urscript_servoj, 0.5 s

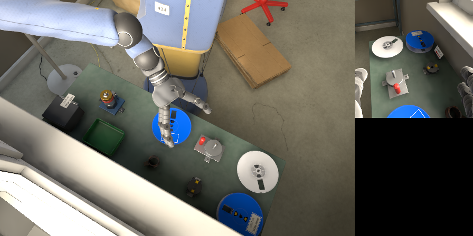R joints 113 31 -95 134 -50 -22 -128, 631 135 1040, 47 60 -64, 78 -62 -1, 152, tips 0 -92 177, 15 90 178, -15 90 178. Torso joints 543. Base. Camera 889 119 1742, -36 -3 -93, -18 98 4
servoj([1.9754, 0.5429, -1.6654, 2.3468, -0.8791, -0.3785, -2.2350])
rq_move(0)
set_thumb([0.000, -0.092, 0.177])
set_index([0.015, 0.090, 0.178])
set_middle([-0.015, 0.090, 0.178])
set_torso([0.543])
set_base([0.000, 0.000, 0.0000])

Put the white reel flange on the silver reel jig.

servoj([1.9750, 0.5415, -1.6655, 2.3459, -0.8794, -0.3788, -2.2346])
set_base([-0.006, 0.080, -0.0651])
